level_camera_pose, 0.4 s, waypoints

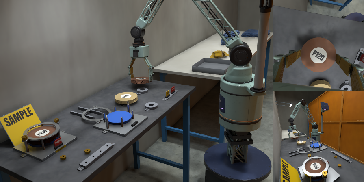R -10 702 2031, 1 99 -14, 84 -8 -54, 149. Base. Camera 1619, -2 36 93, 100 6 0
R497675758501599486584492446149 B500500500

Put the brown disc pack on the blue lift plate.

R490668729500599489599498485136
